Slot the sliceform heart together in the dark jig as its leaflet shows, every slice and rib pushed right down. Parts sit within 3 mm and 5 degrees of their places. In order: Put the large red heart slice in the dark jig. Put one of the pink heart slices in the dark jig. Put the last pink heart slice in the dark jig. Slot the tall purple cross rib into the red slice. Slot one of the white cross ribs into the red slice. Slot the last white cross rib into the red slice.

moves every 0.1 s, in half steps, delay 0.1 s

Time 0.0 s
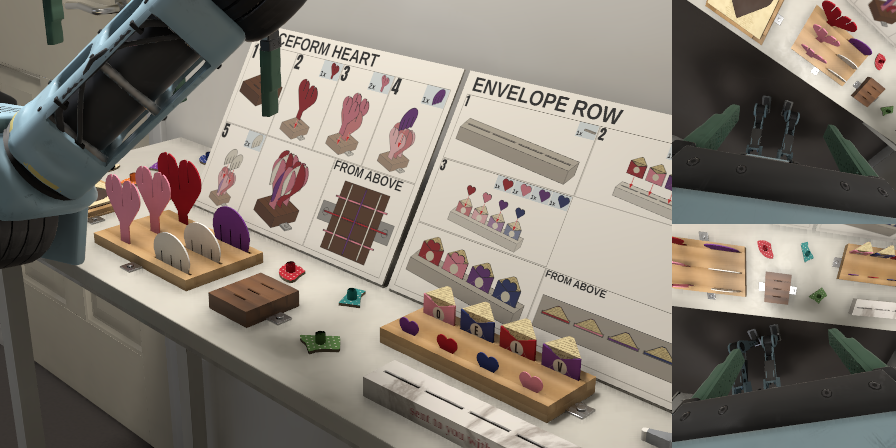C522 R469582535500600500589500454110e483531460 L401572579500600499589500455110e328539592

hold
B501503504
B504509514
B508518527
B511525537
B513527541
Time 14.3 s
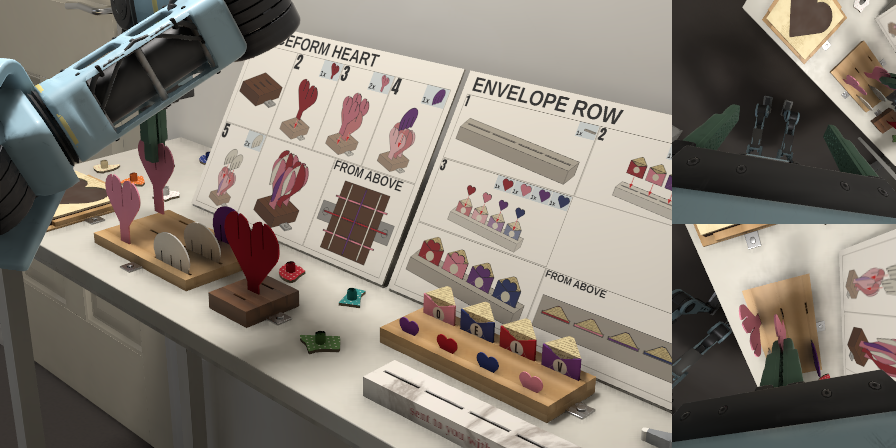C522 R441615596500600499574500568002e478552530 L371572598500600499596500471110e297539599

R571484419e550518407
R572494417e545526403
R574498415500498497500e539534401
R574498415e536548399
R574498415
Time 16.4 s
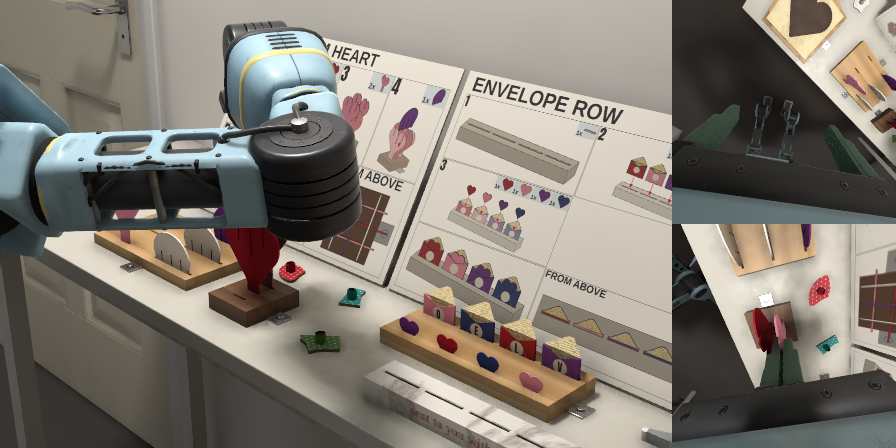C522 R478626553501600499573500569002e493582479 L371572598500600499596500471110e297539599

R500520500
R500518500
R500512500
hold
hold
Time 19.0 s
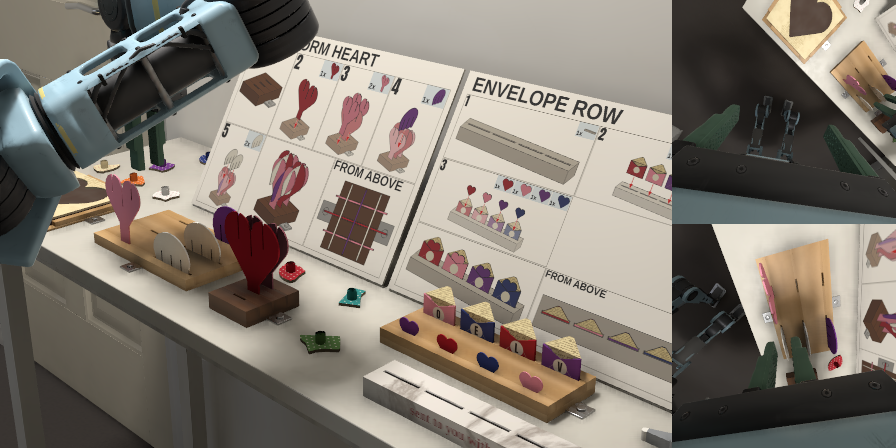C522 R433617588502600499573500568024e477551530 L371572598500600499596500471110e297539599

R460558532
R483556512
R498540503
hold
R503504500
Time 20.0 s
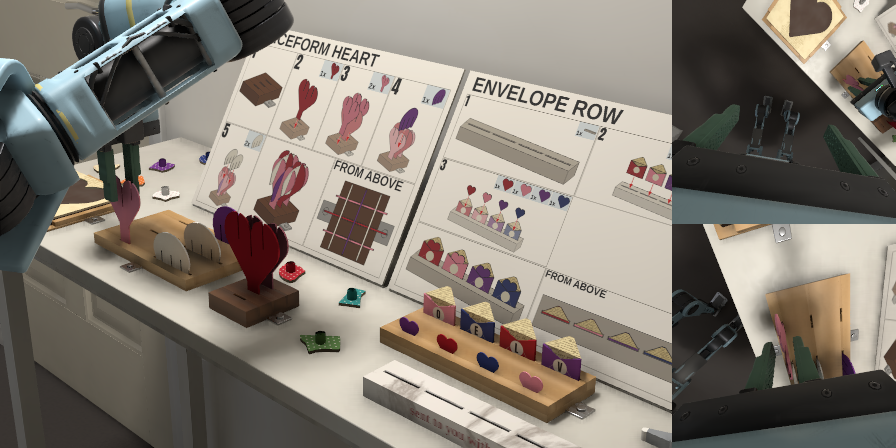C522 R426629594501600499573500568011e474554538 L371572598500600499596500471110e297539599

hold
hold
hold
R500490500
R500470500
R503446500
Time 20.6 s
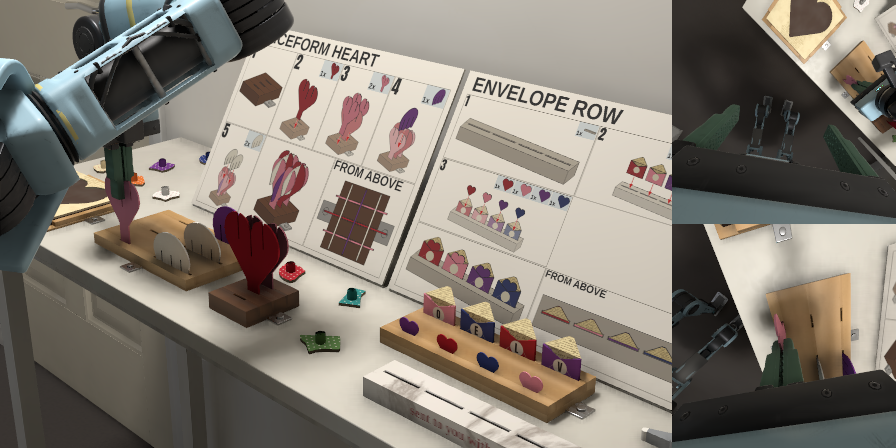C522 R426629594501600499573500568002e474554538 L371572598500600499596500471110e297539599

R505422497e502478478
R519424479
R543450452
R560476433
R567494428
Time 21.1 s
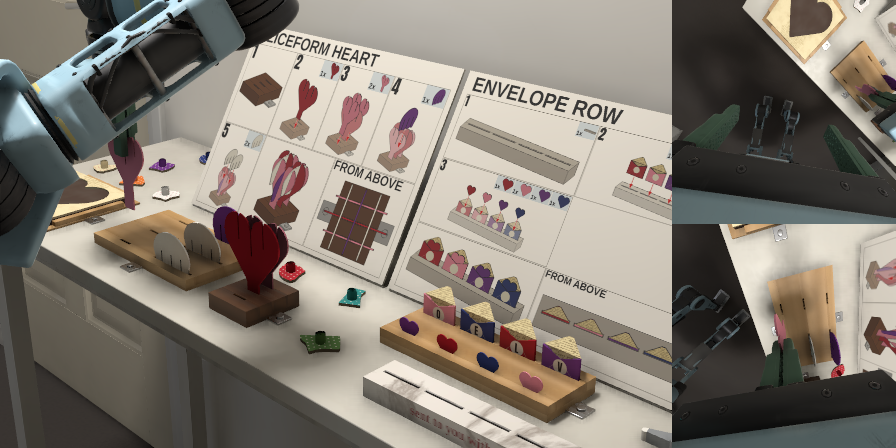C522 R433611586501600500573500568002e480550523 L371572598500600499596500471110e297539599

R567504428
R568510426
R568510426
R566510425e533564409
R568510426
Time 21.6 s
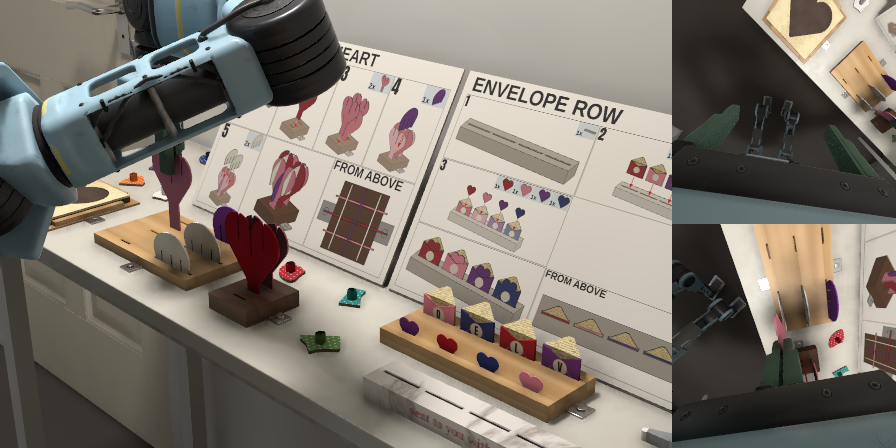C522 R451613566500600500573500568002e491563497 L371572598500600499596500471110e297539599

R568512426500500497500
R565518429
R560528433
R544538450
R520544478
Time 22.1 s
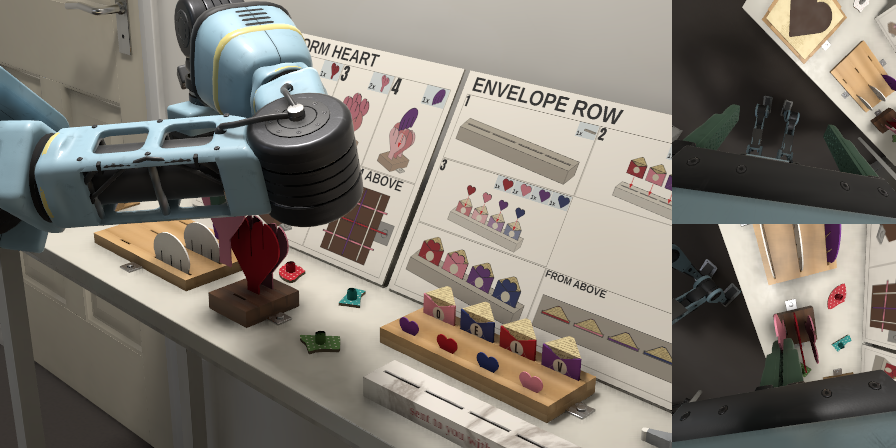C522 R467617548501600500573500568002e493581478 L371572598500600499596500471110e297539599

R505534497
R502516501
hold
R500500500
hold
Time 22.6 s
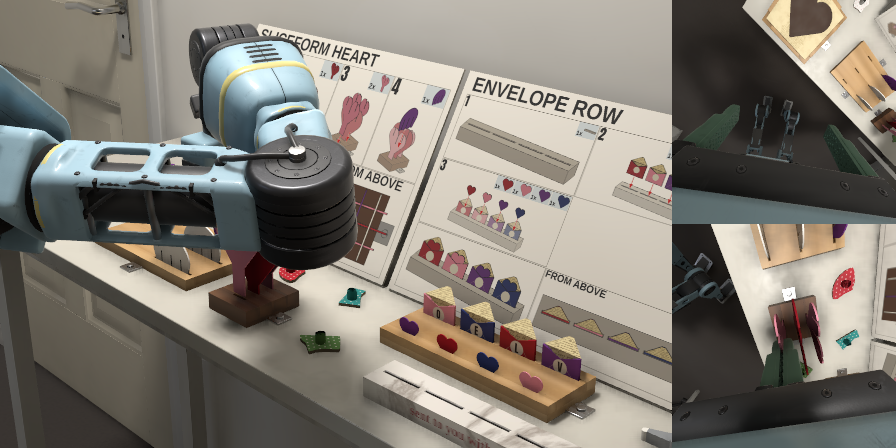C522 R470624545501600499573500568002e492587474 L371572598500600499596500471110e297539599

hold
R500502500
R501506498
R501510498
R500512500
R500516500
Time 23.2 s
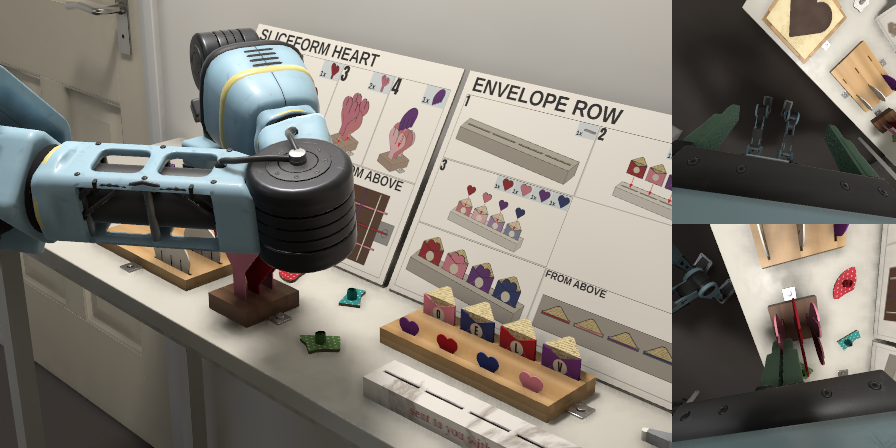C522 R470626545501600499573500568002e492587474 L371572598500600499596500471110e297539599

R500518500
R500516500
R500512500
hold
hold
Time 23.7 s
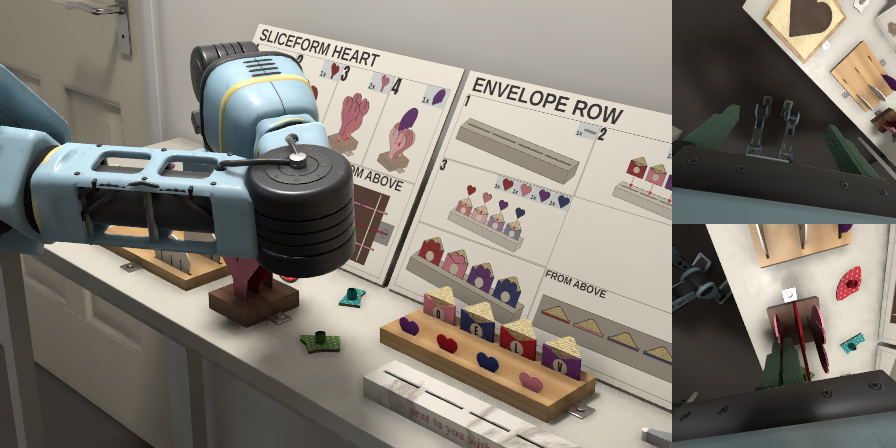C522 R470629545501600499573499568002e492588473 L371572598500600499596500471110e297539599

hold
R500504500500500500510
R500504500500500500507
hold
hold
R500488500
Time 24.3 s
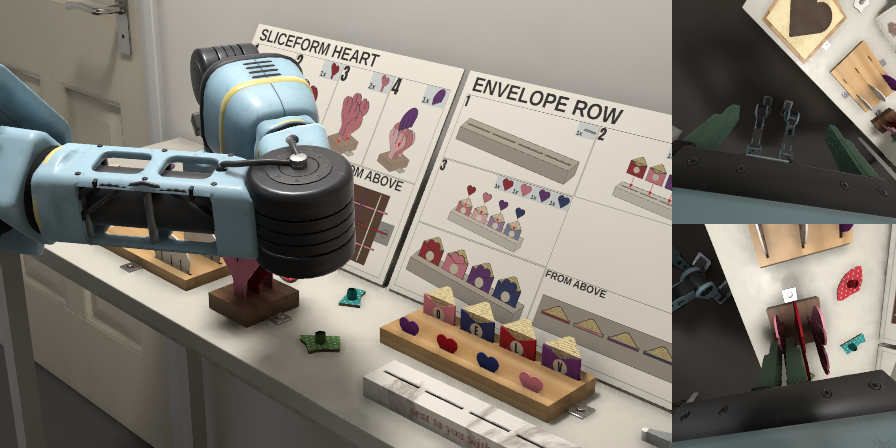C522 R470630545501600499573500568007e492588473 L371572598500600499596500471110e297539599

R500470500
R502444501
R500420503
R495422519500500500504
R487444549
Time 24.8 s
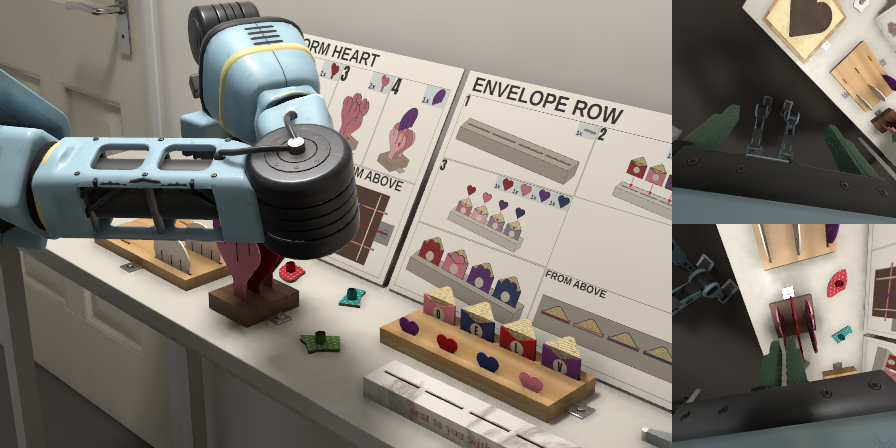C522 R469614547501600500573499568012e493581477 L371572598500600499596500471110e297539599

R482476575e501426567
R479508588e497438579
R479526592500500500506
R477534594
R477536594502500501500
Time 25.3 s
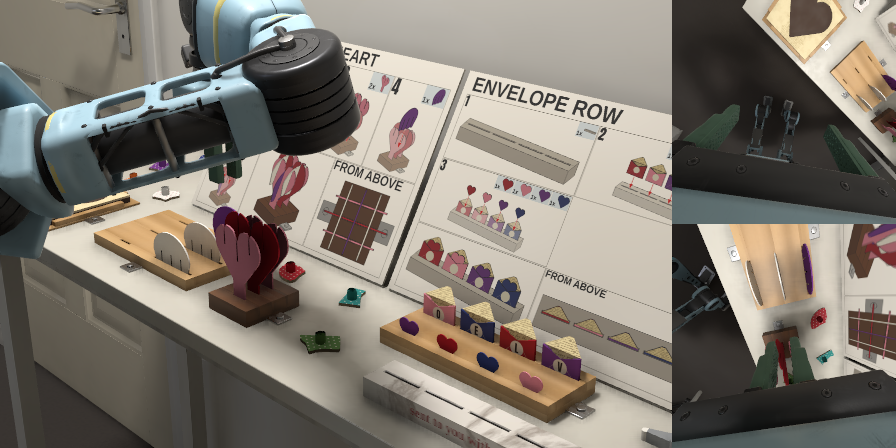C522 R465614567502600499573500568017e492566494 L371572598500600499596500471110e297539599

R479538592
R478544590502500501506
R479550585
R484562569e480512571
R490576545e491530551
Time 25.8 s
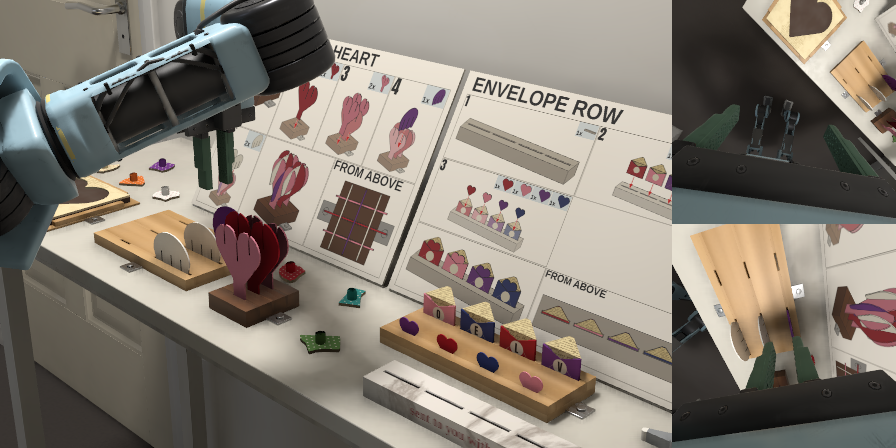C522 R458628593501600498573500568023e484560523 L371572598500600499596500471110e297539599

R496576522
R499560507
R500538500
R501518498
hold
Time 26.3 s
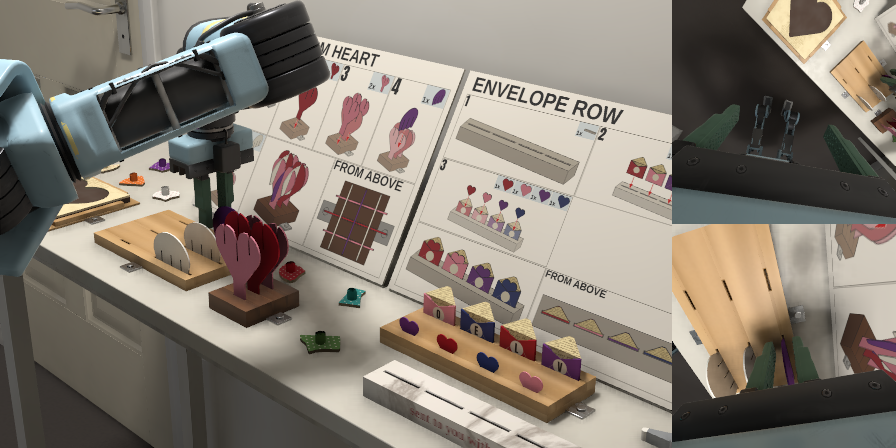C522 R458641596501600499573500568023e484565528 L371572598500600499596500471110e297539599

R500500500
hold
R500500500500500500489
R498500499
R498500499500500500477
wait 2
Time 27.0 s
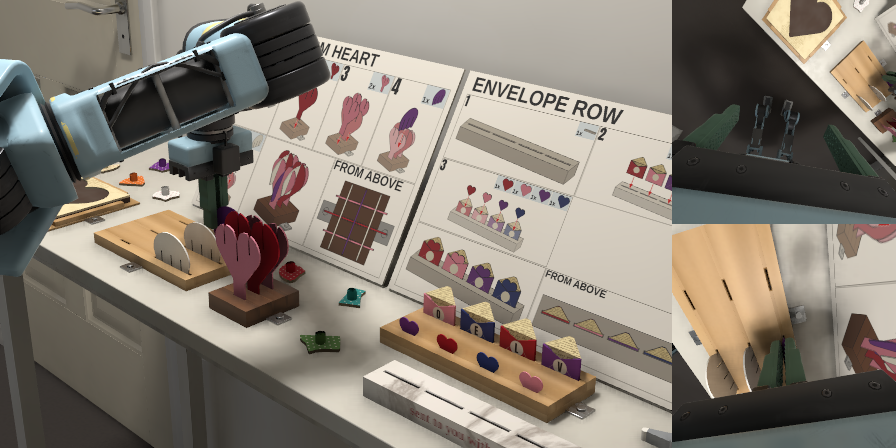C522 R458641596501600499573500568002e484565528 L371572598500600499596500471110e297539599

hold
R500488500
R500468500
R500448500500502500500
R500434500500506500500
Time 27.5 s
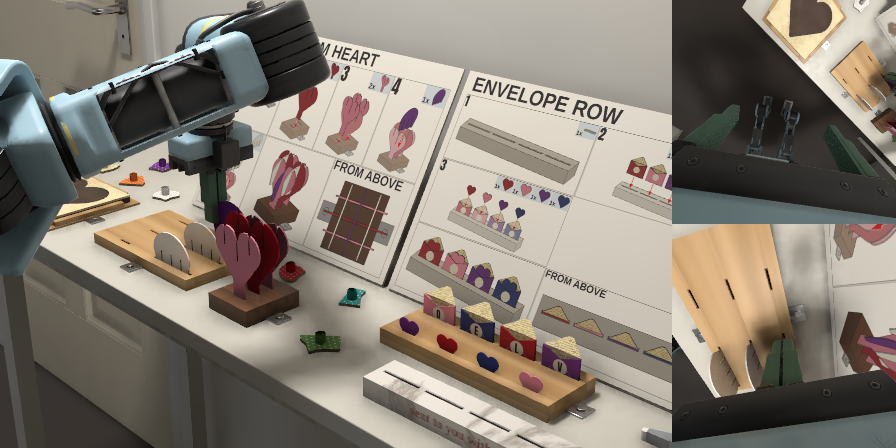C522 R458638596501600499573500568001e484564527 L371572598500600499596500471110e297539599

R500434500500514500500
R500442500498526499500
R500452500498534499500
R501464498500536500500
R505472494500536500500
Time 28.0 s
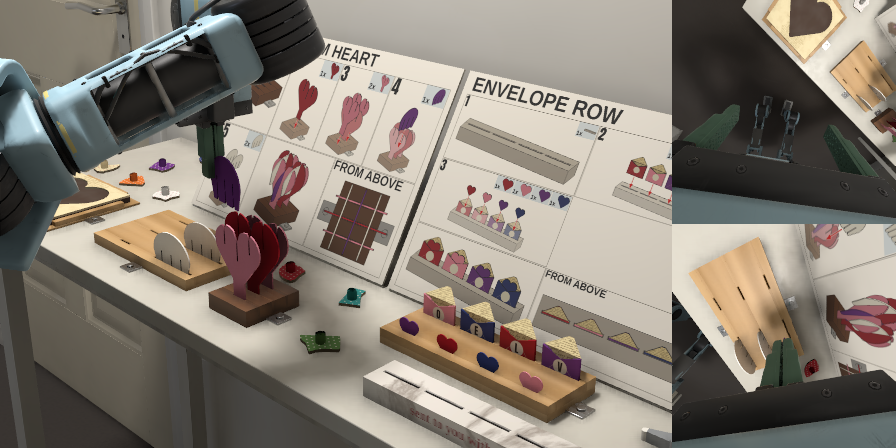C522 R457621596501600499586499550001e482556525 L371572598500600499596500471110e297539599

R508476486500536500500
R512478479500536500500
R517480472500536500500e512502471
R520482468499536502500
R524484460499536502500
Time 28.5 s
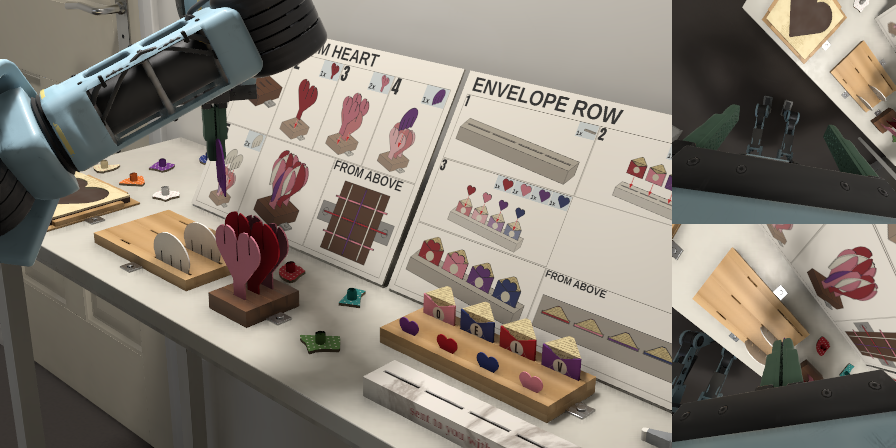C522 R461614590501600499598499517001e485555517 L371572598500600499596500471110e297539599

R527484453498536499500
R529486447498534499500
R531488448500534500500
R528490451500536500500
R528492451500536500500
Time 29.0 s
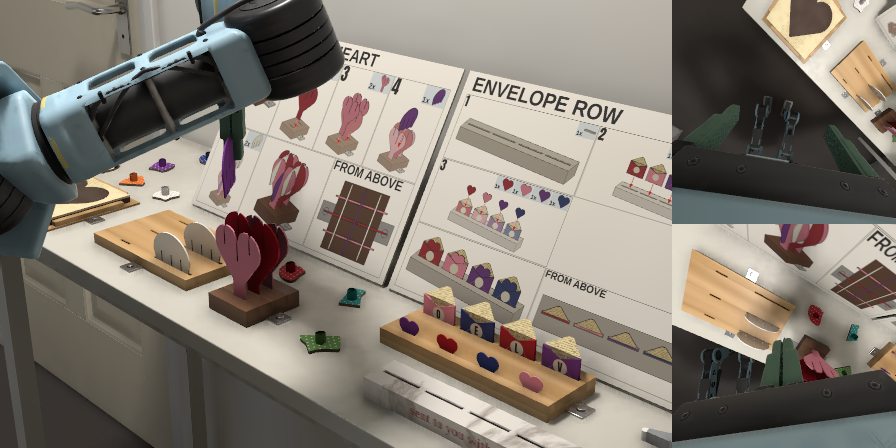C522 R468610577500600499599500483001e489558502 L371572598500600499596500471110e297539599

R530492445498534499500
R534492440498534499500
R533492442500534500500
R529494449499536502500
R525498458497536500500
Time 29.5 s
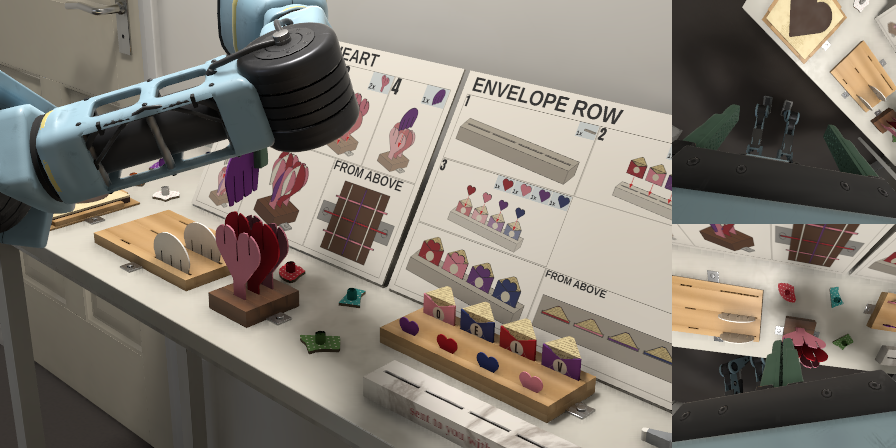C522 R476609563500600500589500454001e492565489 L371572598500600499596500471110e297539599

R518500471498536499500
R510502480500536500500
R506510489500528500500
R502522497498514499500
R500522500
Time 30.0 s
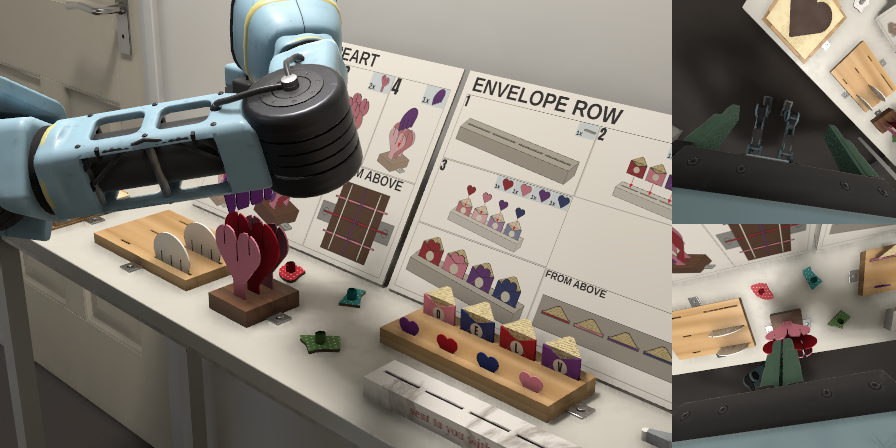C522 R480610556499600499569500427001e493573482 L371572598500600499596500471110e297539599

hold
hold
hold
R500504497
R501510496
